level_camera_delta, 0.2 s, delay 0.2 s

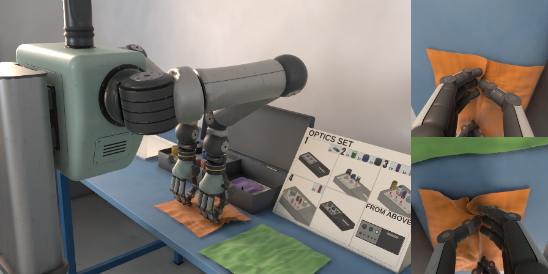R 40 625 1176, 0 100 -1, -78 -1 -63, 0, tips 0 -6 142, 23 5 144, 0 11 147, -23 6 145. L -50 626 1290, 0 100 -1, 78 1 63, 0, tips 0 7 143, 23 -4 145, 0 -10 147, -23 -4 145. Base. Camera 647, 1 30 95, 100 -2 0

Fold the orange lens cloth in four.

R500503499498500501500t500498501i500504502m500498499r500503501 L500503501499499502500t500501500i500495502m500503499r500496502 B500500500
